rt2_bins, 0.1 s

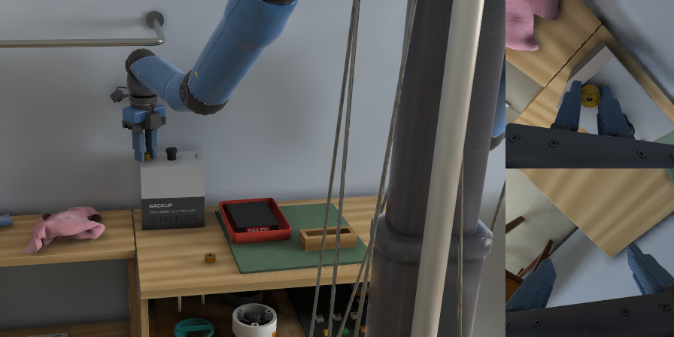R 567 -277 205, 10 -1 -99, 50 87 4, 94. L 609 432 180, 0 0 -100, 59 -81 0, 24. Base. Camera -1076 430 813, 92 -14 -37, -14 -99 3

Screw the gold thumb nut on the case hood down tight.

0 128 128 128 128 128 128 0 128 128 128 128 128 128 148 128 128 128
